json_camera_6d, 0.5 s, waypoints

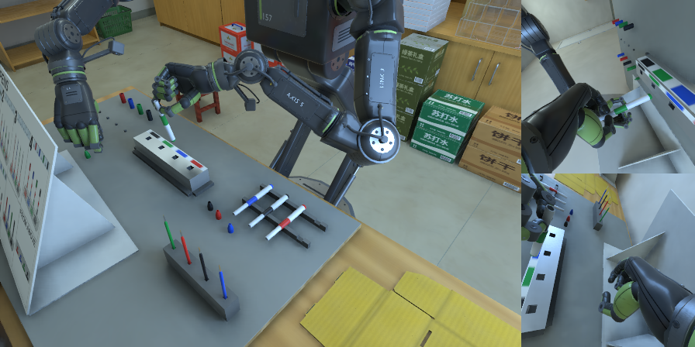R -343 -58 737, 3 75 66, 32 62 -72, 9, tips 18 30 106, 18 65 107, 6 43 74, -10 40 66, -22 39 60. L -221 -132 723, -71 67 -20, 65 53 -54, 0, tips 17 -36 106, 19 -54 108, 7 -45 63, -10 -43 56, -22 -42 51. Base. Camera 1361, -3 -75 -66
{"right": {"position": [-0.343, -0.058, 0.737], "rotation": [0.947, -0.236, 0.220, 0.321, 0.621, -0.715], "gripper": 0.009, "thumb": [0.018, 0.030, 0.106], "index": [0.018, 0.065, 0.107], "middle": [0.006, 0.043, 0.074], "ring": [-0.010, 0.040, 0.066], "little": [-0.022, 0.039, 0.060]}, "left": {"position": [-0.221, -0.132, 0.723], "rotation": [0.254, 0.514, 0.819, 0.655, 0.532, -0.537], "gripper": 0.000, "thumb": [0.017, -0.036, 0.106], "index": [0.019, -0.054, 0.108], "middle": [0.007, -0.045, 0.063], "ring": [-0.010, -0.043, 0.056], "little": [-0.022, -0.042, 0.051]}, "base": [0.000, 0.000, 0.000]}

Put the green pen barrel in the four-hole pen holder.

{"right": {"position": [-0.343, -0.058, 0.737], "rotation": [0.947, -0.235, 0.220, 0.321, 0.621, -0.715], "gripper": 0.009, "thumb": [0.018, 0.029, 0.106], "index": [0.018, 0.065, 0.107], "middle": [0.006, 0.043, 0.075], "ring": [-0.010, 0.040, 0.065], "little": [-0.020, 0.039, 0.060]}, "left": {"position": [-0.246, -0.137, 0.749], "rotation": [0.159, 0.604, 0.781, 0.651, 0.531, -0.543], "gripper": 0.000, "thumb": [0.018, -0.042, 0.104], "index": [0.020, -0.048, 0.105], "middle": [0.007, -0.044, 0.063], "ring": [-0.010, -0.042, 0.056], "little": [-0.021, -0.041, 0.052]}, "base": [0.000, 0.000, 0.000]}
